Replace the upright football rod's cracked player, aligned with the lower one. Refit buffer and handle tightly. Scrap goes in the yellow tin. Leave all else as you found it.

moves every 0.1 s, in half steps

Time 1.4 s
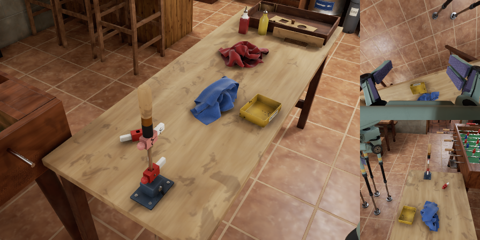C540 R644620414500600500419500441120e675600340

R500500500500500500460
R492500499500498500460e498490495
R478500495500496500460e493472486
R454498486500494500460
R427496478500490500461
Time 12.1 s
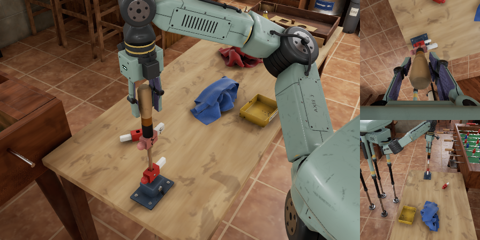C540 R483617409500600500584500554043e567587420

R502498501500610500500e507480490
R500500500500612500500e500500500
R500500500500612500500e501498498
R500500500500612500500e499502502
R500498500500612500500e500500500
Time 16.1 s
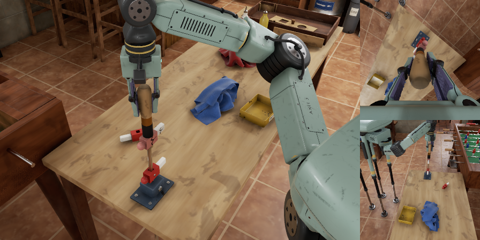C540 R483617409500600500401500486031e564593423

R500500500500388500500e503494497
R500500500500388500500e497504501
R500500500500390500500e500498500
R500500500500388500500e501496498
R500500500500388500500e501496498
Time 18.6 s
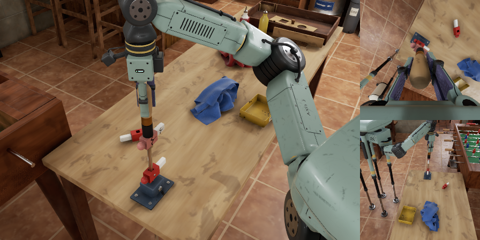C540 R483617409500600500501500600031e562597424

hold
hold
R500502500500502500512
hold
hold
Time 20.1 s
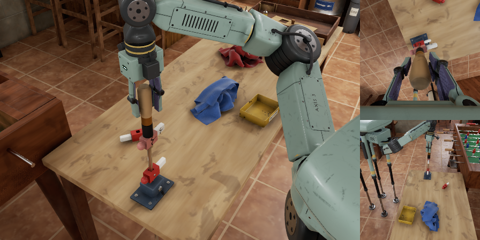C540 R483617409500600500584500554043e567586419

R499498502500610500500e506486492
R499500502500610500500e503498499
R500500500500612500500e502502501
R501500498500612500500e502500501
R500500500500610500500e500502500
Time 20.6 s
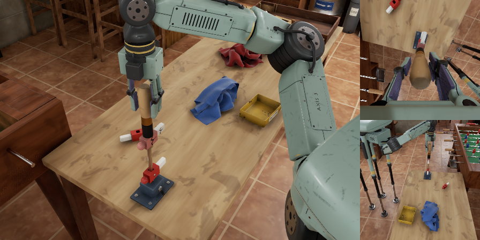C540 R483617409500600500595500469043e568584418

R500500500500612500500e498506504
R500500500500612500500e499504502
R500500500500614500500e498504504
R500500500500612500500e501498498
R500500500500614500500e499502502
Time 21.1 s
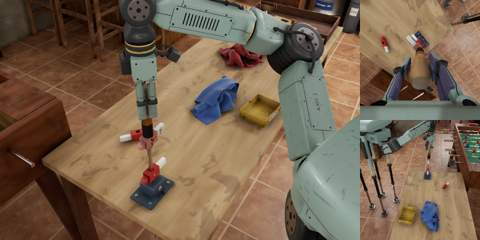C540 R483617409500600500526500403043e568585419

R500500500500610500500e500502500
R500500500500610500500e500500500
R500500500500610500500e502494496
R500500500500610500500e501496498
R500500500500610500500e497504503
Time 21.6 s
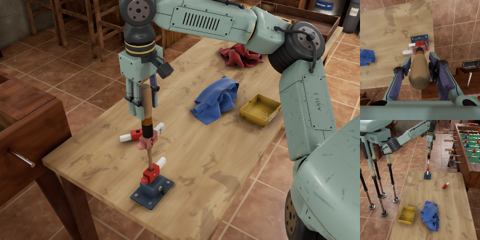C540 R483617409500600500427500432043e568584418

R500500500500612500500e497506503
R500500500500612500500e500500500
R500500500500612500500e499502502
R500500500500612500500e501496498
R500500500500612500500e500502500
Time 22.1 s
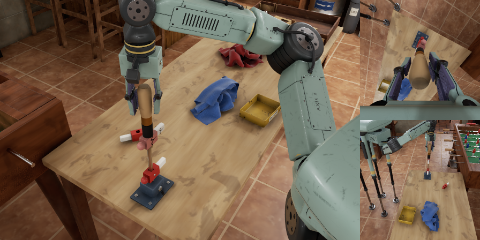C540 R483617409500600500403500524043e568585419

R500500500500612500500
R500500500500590500500
R502500501500546500500
hold
hold
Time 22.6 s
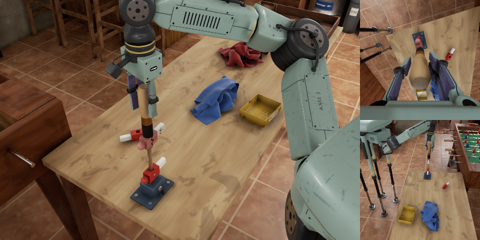C540 R483617409500600500434500575043e569582417

R498500499500500500460
R498500499500500500460
R500500500500500500460
hold
hold
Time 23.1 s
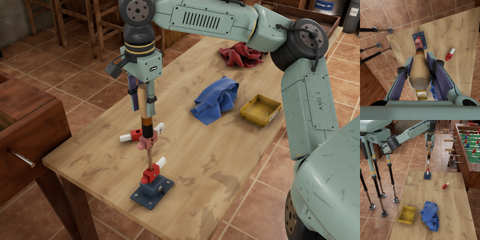C540 R483617409500600500434500575031e569582417

hold
hold
hold
R499500502500476500500
R499500502500434500500
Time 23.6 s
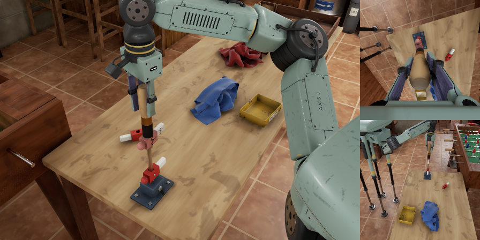C540 R483617409500600500430500571031e569583417

R499500502500402500500
R499500502500390500500e483542523
R499500502500388500500
R499500502500388500500e488528512
R499500502500388500500e493514506
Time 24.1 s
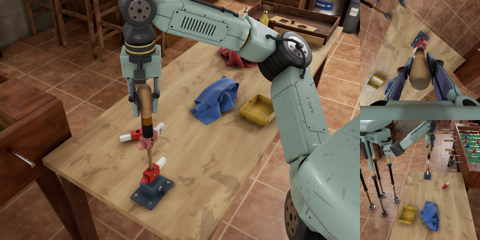C540 R483617409500600500400500496031e564593422

R499500502500388500500e501496498
R499500502500388500500e497502501
R499500502500386500500e500500500
R499500502500386500500e497502501
R497500501500386500500e502492496
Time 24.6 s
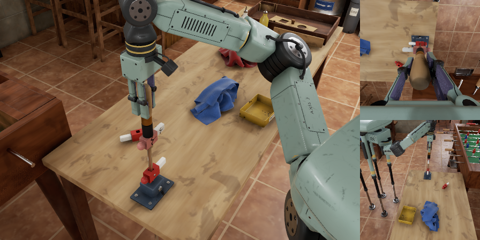C540 R483617409500600500457500410031e564593423

R497500501500388500500e496502500
R497502501500390500500e498500499
R498502499500388500500e498498499
R498502499500388500500e500498500
R498502499500388500500e497502501
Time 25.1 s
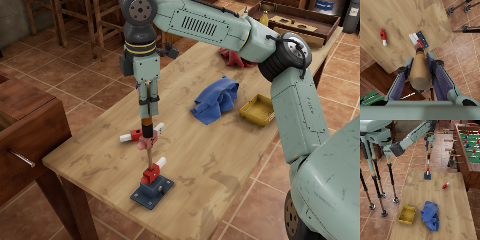C540 R483617409500600500552500414031e564593423

R498502499500386500500e497502501
R498502499500386500500e501496498
R498502499500390500500e497502501
R498502499500386500500e500500500
R500502500500386500500e497502501
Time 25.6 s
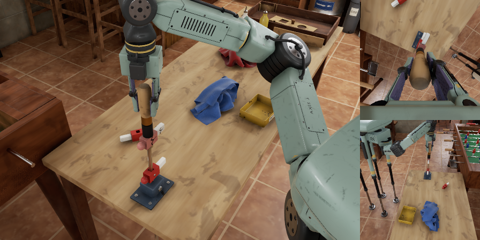C540 R483617409500600500600500497031e564593423

R500502500500388500500e501496498
R500502500500388500500e497504501
R500502500500390500500e500500500
R500502500500388500500e494510504
R500502500500388500500e499504502
